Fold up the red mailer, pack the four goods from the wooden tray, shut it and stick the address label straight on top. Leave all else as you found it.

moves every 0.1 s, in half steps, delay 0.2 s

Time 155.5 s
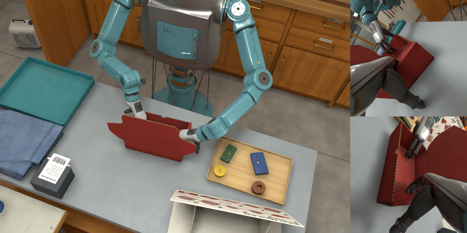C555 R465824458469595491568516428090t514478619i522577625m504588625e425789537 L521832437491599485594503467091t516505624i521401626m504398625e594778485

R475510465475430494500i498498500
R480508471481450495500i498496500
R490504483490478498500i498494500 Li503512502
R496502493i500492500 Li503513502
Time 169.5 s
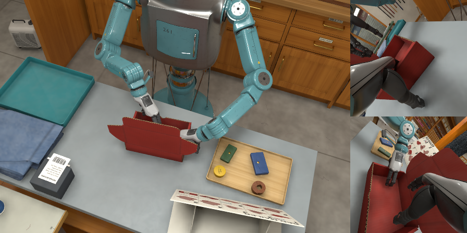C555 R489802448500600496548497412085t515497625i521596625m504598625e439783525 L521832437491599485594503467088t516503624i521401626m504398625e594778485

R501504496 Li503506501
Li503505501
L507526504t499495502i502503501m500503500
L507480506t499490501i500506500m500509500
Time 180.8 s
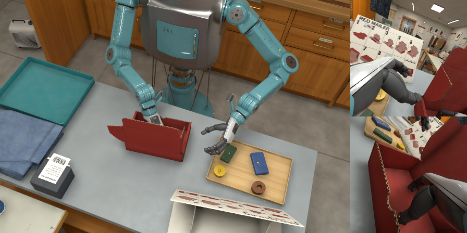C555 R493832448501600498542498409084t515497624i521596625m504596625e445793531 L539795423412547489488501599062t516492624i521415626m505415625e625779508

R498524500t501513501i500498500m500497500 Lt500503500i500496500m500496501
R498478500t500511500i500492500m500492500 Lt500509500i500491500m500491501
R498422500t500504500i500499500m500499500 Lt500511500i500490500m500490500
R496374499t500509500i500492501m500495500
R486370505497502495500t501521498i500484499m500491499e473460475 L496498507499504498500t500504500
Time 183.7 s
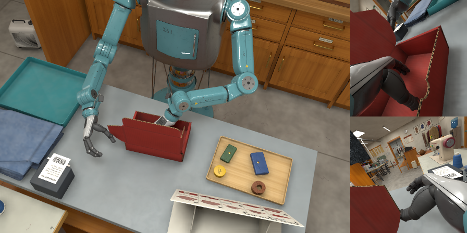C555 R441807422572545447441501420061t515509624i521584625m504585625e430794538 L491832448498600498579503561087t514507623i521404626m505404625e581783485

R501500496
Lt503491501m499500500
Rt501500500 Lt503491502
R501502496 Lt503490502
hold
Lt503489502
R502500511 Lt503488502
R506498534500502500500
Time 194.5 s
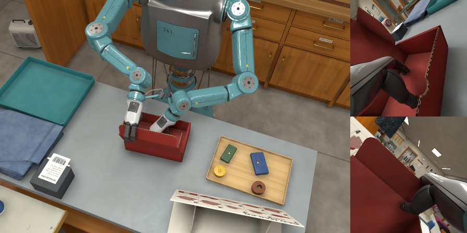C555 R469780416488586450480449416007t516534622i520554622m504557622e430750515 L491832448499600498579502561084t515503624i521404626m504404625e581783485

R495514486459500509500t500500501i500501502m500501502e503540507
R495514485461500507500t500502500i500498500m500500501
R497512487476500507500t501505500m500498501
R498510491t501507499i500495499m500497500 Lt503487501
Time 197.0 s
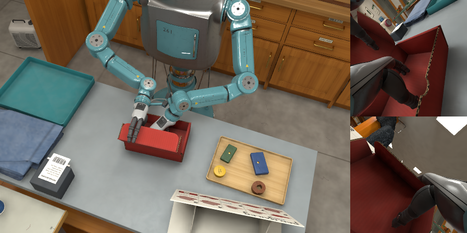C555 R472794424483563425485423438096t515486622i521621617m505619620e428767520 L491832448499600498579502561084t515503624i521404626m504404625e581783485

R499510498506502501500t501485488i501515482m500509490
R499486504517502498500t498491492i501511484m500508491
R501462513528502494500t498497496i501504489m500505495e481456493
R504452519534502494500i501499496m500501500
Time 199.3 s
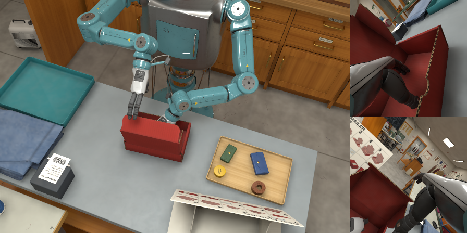C555 R476763440494597475478474406096t515464606i521630607m504631608e425738516 L491832448498600498579502561084t515503624i521404626m504404625e581783485

Lt502487501
hold
R479502511500496500500t500505506i500494505m500494505 L507506504t502487502
R443500542500490500500t500511510i500489510m500489510 L508452510
R414496566500486498500t500511509i500489509m500488510 L505396512
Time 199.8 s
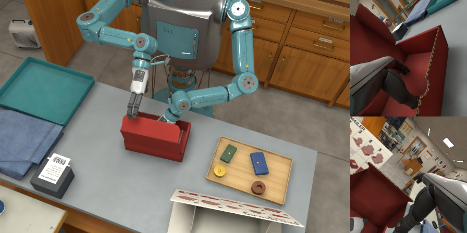C555 R475762440494597475478474406096t515464606i521630607m504630608e423739517 L492832448499600498579502561083t515502624i521404626m504404625e581783485

R408494577500484498500t500509507i500488509m500488509e394506582 L509364514t500505499e524450477
R408508575502484500500t500506504i500487509m500487508e403508590 L538384513497494503500t499510499e539450483
R410528567504486501500t500505503i500487508m500487507e414518595 L584422510500486502500t498510498
R416550558504490499500t500504502i500486506m500487504e428528594 L617458509501480502500t499506499
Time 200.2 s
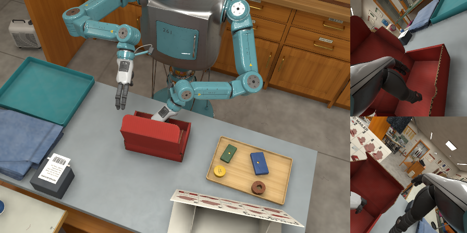C555 R458762454497596474487473404096t515476617i521616618m504617620e402741534 L494810451496600495578506562075t517494626i521404626m504404625e587775481

R425570548506494499500t500505502i500486503m500487502e444532587 L634478509501478502500
R431586539506498499500t500507503i500488501m500489500e459534579 L638488506500478500500
R436594534506500499500t500508504i500492499m500488500e468532573 L639490504500478500500t500501500
R453576526506500501500t500510504i500491499m500488500 L638492500502476500500
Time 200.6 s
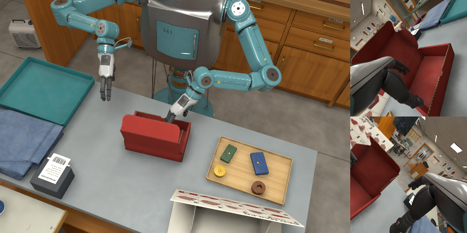C555 R441774466499597476494476403096t515482620i521598626m504600625e390747553 L518802452495600494569508572082t515502624i521404626m504404625e611770489

R478538513t500510503i500488500m500488500 L638492492502474500500
Rt500510501i500487500m500488500 L636494481500474500500
Rt500510500i500487500m500488500 L633494468500474502500
Rt500511500i500488500m500488500 L631494461500472502500
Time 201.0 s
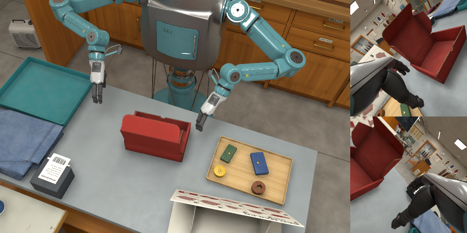C555 R434786471499598479494479402077t515493624i521585625m504586625e387751560 L548799450495600493554509583083t515502624i521404626m504404625e633758504

Rt500512500i500493500m500489500 L630494457498472500500
Rt500512500i500495500m500495500 L630494455498472500500
Rt500512500i500497500m500497500 L628496454498472501500
Rt500512500 L601496466498478501500
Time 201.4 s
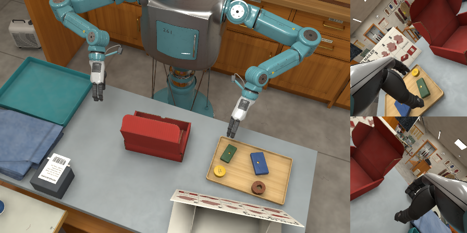C555 R434786471499598479494479402050t515507624i521572625m504571625e387751560 L575798441496599491537510593083t515503624i521404626m504404625e642744516

Rt500512500 L549498483
Rt500503500i500497500m500498500 L512500495
Rt501510498i500492498m500495499
Rt500503500i500501500m499500500
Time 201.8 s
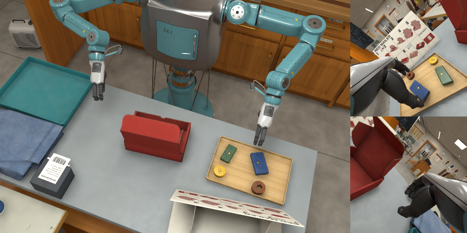C555 R434786471498598479494479402034t515521625i521570625m504570625e387751560 L592797434496599489525511596083t515503624i521404626m504404625e644739520

Rt500508499i500498500m500499500
Rt499499501i500505501m500503501
R500498502 L499498504
hold
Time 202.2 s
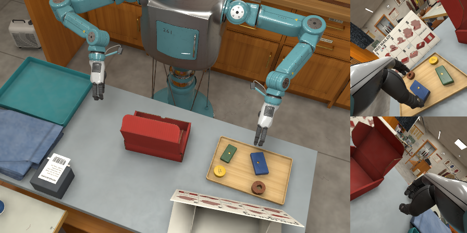C555 R434786471498598479494479402026t516527624i521567625m504568625e387751560 L592797434496599489525511596083t515503624i521404626m504404625e644739520

Ri500501500
hold
hold
L505512489502526499500
L509522478503550495500
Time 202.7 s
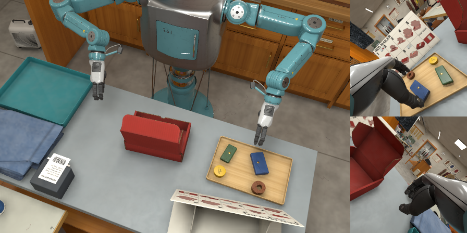C555 R434786471498598479494479402030t515524625i521570625m504570626e387750560 L592797435496599489525511596083t515503624i521404626m504404625e644739520

L513524470501560494500
L513524470501562496500
L513524470501564496500
L512524468501566494500e464556444
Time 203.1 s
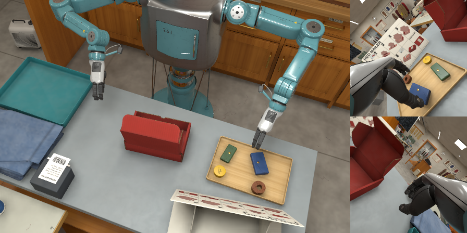C555 R434786471498598479494479402031t515524625i521570625m504570626e387750560 L594801430496600493556508582083t515502624i521404626m504404625e641745515

L512524468501566494500
L511524470501566494500
L513526472501562494500
L512524474501558494500
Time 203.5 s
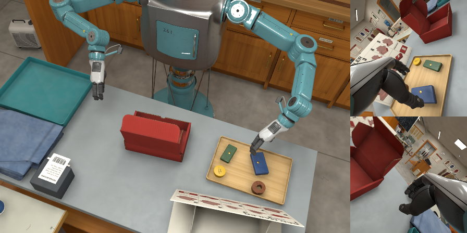C555 R434786471498598479494479402031t515524625i521570625m504570626e387750560 L596806424496600496588505547083t515502624i521404626m504404625e631757502

L509518480501544494500
L504508491501522496500
L502502499501506496500
R501500502
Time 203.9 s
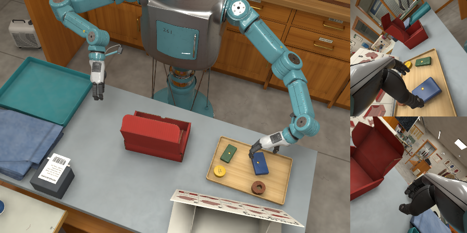C555 R434786471498598479494479402031t515524625i521570625m504570626e387750560 L598810419497600498599503511083t515502624i521404626m504404625e616759488

L502502499
R500500500
hold
L502518499t500499500i500499499m500501500
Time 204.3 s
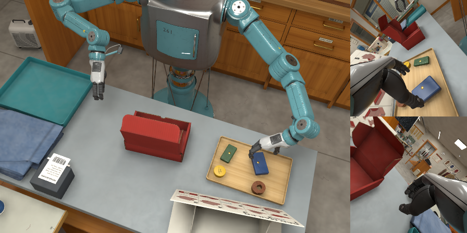C555 R434786472498598479494479402031t515524625i521570625m504570626e387750561 L598811419498600498599502511083t515502624i521404626m504404625e616759488

L505554497503498497500t500494501i500501500m500502500
L507578497t500498500i500500499
L504574499i500502500
L502560500500500498500i500501500
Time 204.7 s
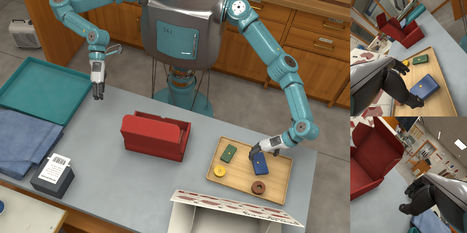C555 R434786472498598479494479402031t515524625i521570625m504570626e387750560 L599818419499600499599501511080t515500625i521404625m504405625e611762486

L500546498
L499530498
L498514500
hold
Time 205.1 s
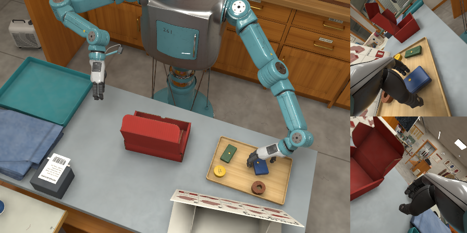C555 R434786472498598479494479402031t515524625i521570625m504570626e387750560 L599830419500600500599500512080t515500624i521406625m504406625e601763481

hold
Lm501500500
Lt500495500i500505500m500505500
hold
Lt500495500i500505500m500505500
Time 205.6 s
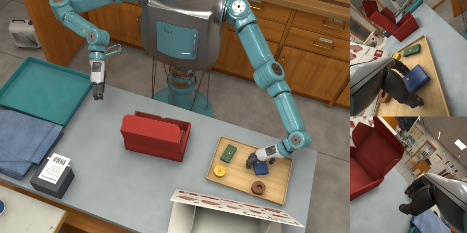C555 R434786472498598479494479402031t515524625i521570625m504570626e387750560 L599831419500600500599500511078t515500624i521407625m504406625e601763480

Lt500495500i500505500m500505500
Lt500495500i500505500m500505500
Lt500495500i500505500m500505500
Lt500495500i500505500m500505500
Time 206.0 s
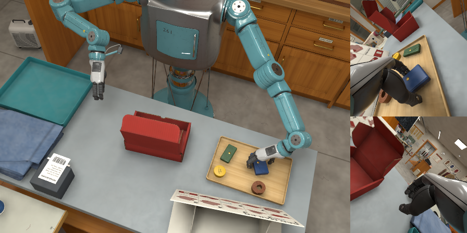C555 R434786472498598479494479402031t515524625i521570625m504570626e387750560 L599831419500600500599500512065t515493624i521414625m504412625e601763480

Lt500495500i500505500m500505500
Lt500496500i500505500m500505500
Lt500496500i500505500m500505500
Lt500501500i501500500m500505500
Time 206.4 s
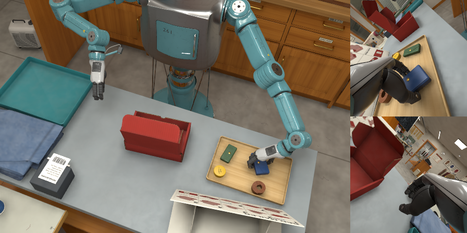C555 R434786472498598479494479402031t515524625i521570625m504570626e387750560 L599831419500600500599500512055t515488624i521419625m504418625e601763480

Li500499500m500501500
Lt500493500i500504500
Lt501484499i500509499m500502500
Lt501478497i500514498m500505499
L502492499m500507499e516504510
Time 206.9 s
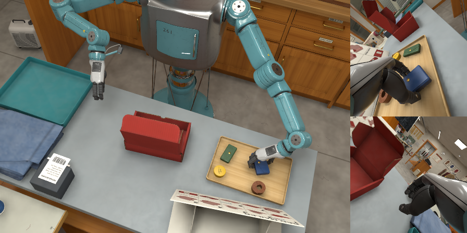C555 R434786472498598479494479402031t515524625i521570625m504570626e387750560 L599831419500600500599500512052t516487625i521420625m504419625e601762480

L500474498t501480497i499515498m500509499e546508530
L498456500500498500500e558504532
L497450503
L497450503m501507498
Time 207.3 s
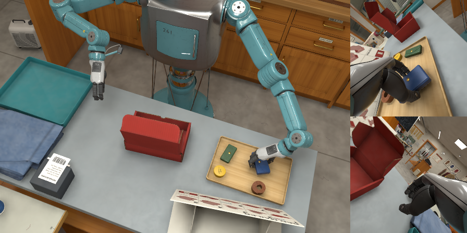C555 R434785471498598479494479402031t515524625i521570625m504570626e387750560 L599826418501600500599499512051t515486625i521421625m504420625e608763484

L484456508500492500500
L467460519500484500500
L454462528500480502500
L445464532500476502500
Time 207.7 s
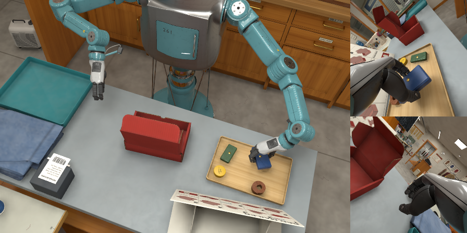C555 R434786471499598479494479402031t515524625i521570625m504570626e387750560 L596816420501600500598499518051t515486625i521421625m504420625e619763491

L427474540500468502500
L409482552500462502500
L397484560500456502500
L390482564500454502500e525474524
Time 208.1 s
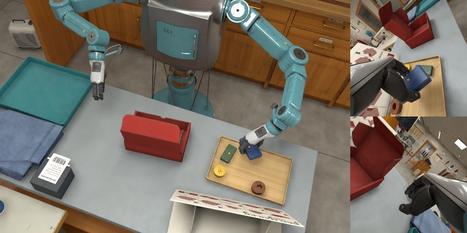C555 R434786472499598479494479402031t515524625i521570625m504570626e387750560 L581810430502600499592499540051t515486625i521421625m504420625e631760502

L388482566501452502500
L386482565501452502500
L381484558501454504500
L376486545499456504500
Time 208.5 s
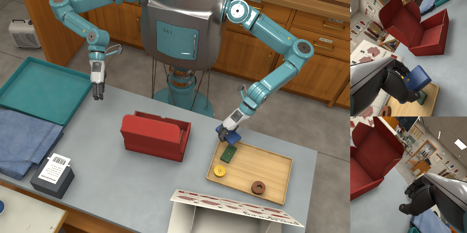C555 R434786472498598479494479402031t515524625i521570625m504570626e387750560 L558807444502600500573499569051t515486625i521421625m504420625e632758504

L372490529500462502500
L367494514500468502500
L364498503500474502500
L365502499500476500500e354532439
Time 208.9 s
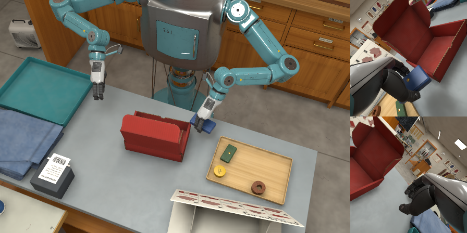C555 R434786472498598479494479402031t515524625i521570625m504570626e387750560 L531805452500600500550500586051t515486625i521421625m504420625e613772491

L365502499500478500500e354512449
L365502497498478500500e352504465
L365504497498478500500e350500483
L365504497500478502500e351494497
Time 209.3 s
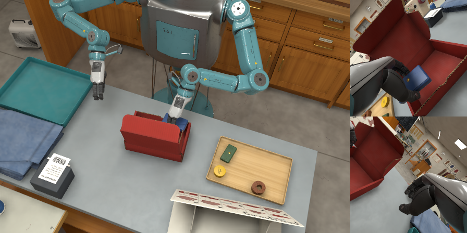C555 R434786472498598479494479402031t515524625i521570625m504570626e387750560 L502805452500600500535500594051t515486625i521421625m504420625e581776481

L400502499500484502500
L455500500
hold
L502500499
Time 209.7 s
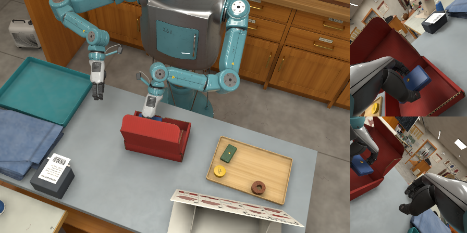C555 R434786472498598479494479402031t515524625i521570625m504570626e387750560 L481806452501600500523500597051t515486625i521421625m504420625e558775482

hold
hold
L492524480
L486550464
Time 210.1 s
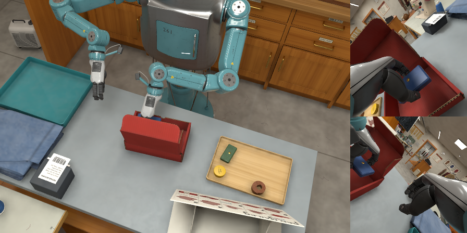C555 R434786472498598479494479402031t515524625i521570625m504570626e387750560 L481806452500600500524500597051t515486625i521421625m504420625e559775482

L487568468
L492574482
L496576491
L499572498e499522512
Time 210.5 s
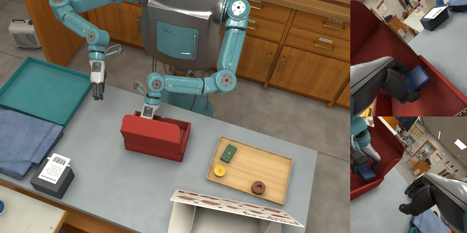C555 R434786472498598479494479402031t515524625i521570625m504570626e387750560 L479818446500600500524500597051t515486625i521421625m504420625e557779484

L500556500
L500538500
L500520500
hold
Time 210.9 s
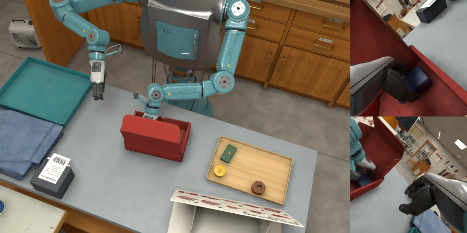C555 R434786472498598479494479402031t515524625i521570625m504570626e387750560 L479831445500600500524500597051t515486625i521421625m504420625e557783486

hold
Lt501484498i500510499m500505499
L500500500t500495500i500503500m500502500
L500496500t500501500i500499500m500499500
L500488500t500501500i500499500m500499500
L500458500t500501500i500498500m500498500
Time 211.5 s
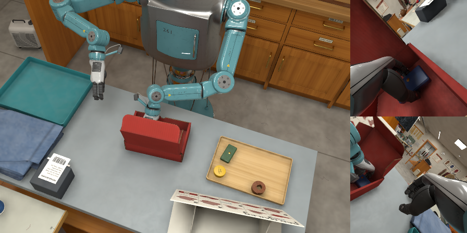C555 R434786472498598479494479402031t515524625i521570625m504570626e387750560 L479831445500600500524500597052t515487625i521420626m504420625e557783487

L501424504t500502500i500498500m500498500
L505402522t500505500i500495500m500495500
L514396538500498498500i500496500m500496500e509466480
L546408542500492498500t500503500
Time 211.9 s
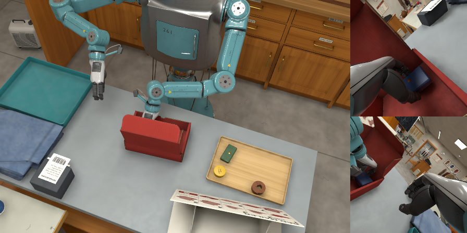C555 R434786472499598479494479402031t515524625i521570625m504570626e387750560 L479820446500600500524501597057t515489625i521418626m504418625e557779484

L580430535500484498500
L610464520502474499500t500499500
L626488505502470499500
L636500499500468498500e601508508
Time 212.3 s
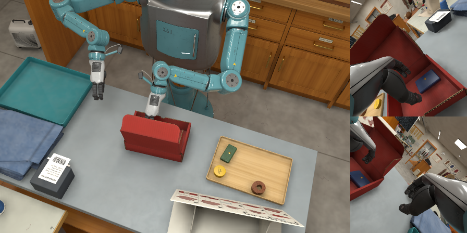C555 R434786472499598479494479402031t515524625i521570625m504570626e387750561 L491802454500600499516501599064t515493625i521414626m504414625e568776481

R500500500 L638502498500466498500
L636502497502466499500
L635502495502466499500e605486525
L636508483500460498500e601470524
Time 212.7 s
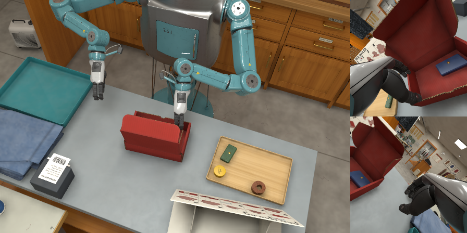C555 R434786472499598479494479402031t515524625i521570625m504570626e387750561 L519802453500600499492501600063t515492625i521414626m504414625e589778484

L631512467500450500500e584474526
L619520448500440500500e553488521
L609524431500432498500
L601528421500430498500
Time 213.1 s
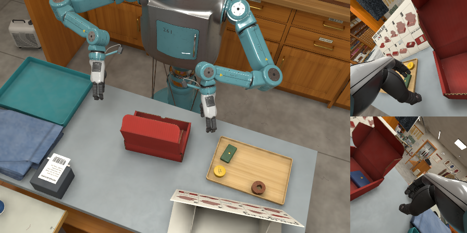C555 R434786472499598479494479402031t515524625i521570625m504570626e387750561 L547804447499600499461500592063t515492625i521414626m504414625e607774488

L588526424500434500500
L554518453500458500500
L518506484499484498500
hold
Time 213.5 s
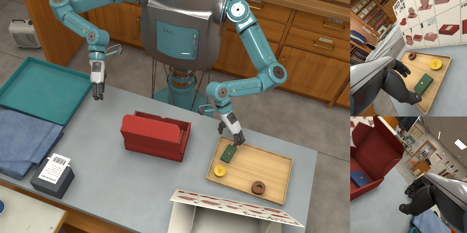C555 R434786472498598479494479402031t515524625i521570625m504570626e387750560 L567809432499600500422499563063t515492625i521414626m504414625e607774488

L498500500
L498508500500500500500t500502500i500498500m500499500
L498544500
L496580499e497524514
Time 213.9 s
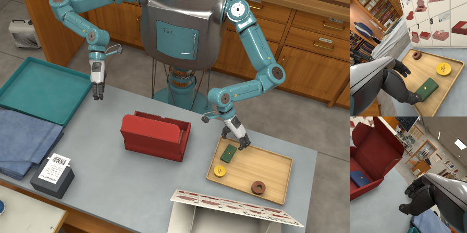C555 R434786472498598479494479402031t515524625i521570625m504570626e387750560 L568809431500600499420501561063t515492625i521414626m504414625e606774488

L498584500m500499500e495524513
L498570500e495522511
L500554500
L500540500
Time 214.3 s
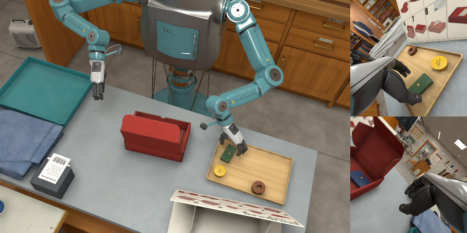C555 R434786472498598479494479402031t515524625i521570625m504570626e387750560 L567824431500600500420500560066t515494625i521413626m504413625e605779491

L500522502
hold
L500502500
Lt500496500i500503500m500502500
